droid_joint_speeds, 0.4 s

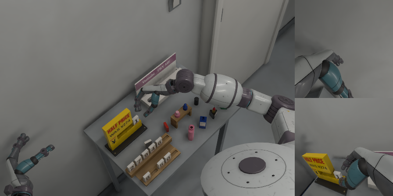R joints 70 45 -43 106 75 -52 43, 745 -70 118, -15 69 -71, 97 22 1, 28, tips 21 34 153, 30 82 155, 6 82 154. L joints 54 23 29 115 66 -80 75, 721 392 373, 44 -90 0, -88 -43 22, 119, tips 21 13 152, 30 -130 154, 6 -130 154. Torso joints 445. Camera 3 323 1346, 51 -30 -80, -59 -80 -8

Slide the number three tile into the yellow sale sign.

[0.00, 0.00, 0.00, 0.00, 0.00, 0.00, 0.00, 0.73, 0.000, -0.013, 0.002, -0.003, 0.020, 0.005, 0.000, -0.010, -0.005, 0.00, 0.00, 0.00, 0.00, 0.00, 0.00, 0.00, 0.00, 0.000, 0.000, 0.000, 0.000, 0.000, 0.000, 0.000, 0.000, 0.000, 0.000]
